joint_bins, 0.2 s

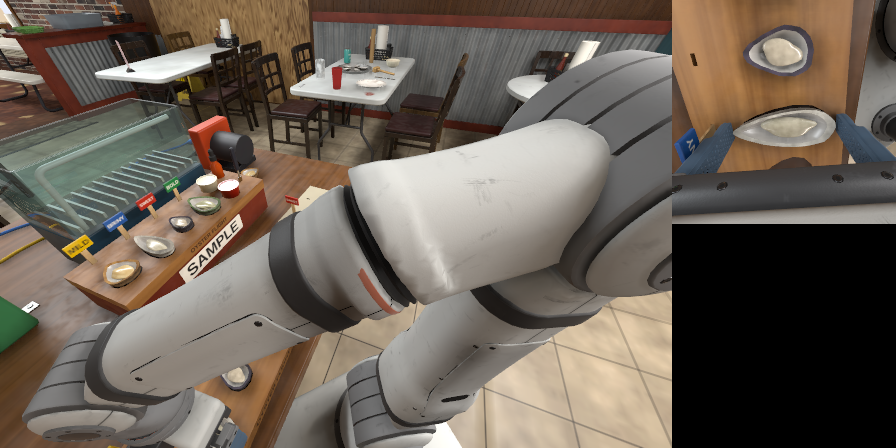R joints -73 -15 137 -1 58 115, 143 257 42, 1 0 -100, -67 -75 -1, 107. Torso joints 261. Base. Camera -1 116 498, 67 -31 -68, -42 -91 0

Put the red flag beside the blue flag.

132 121 118 127 145 124 249 128 128 128 128
